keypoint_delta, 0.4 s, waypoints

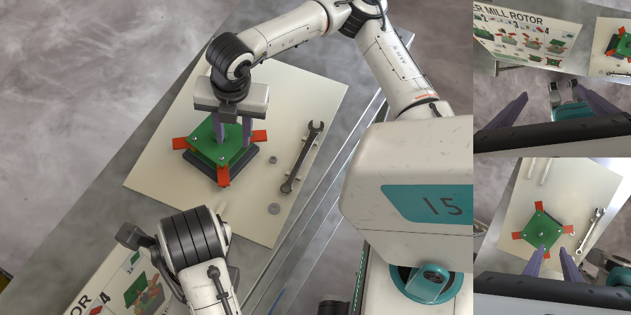R -36 1078 644, -1 100 0, 98 1 -18, 40. L -63 874 246, 0 100 0, 23 0 97, 128. Base. Camera 1221, -2 87 49, 100 3 0

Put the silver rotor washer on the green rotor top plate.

R572587417501500481502500513 L500500500 B500500500
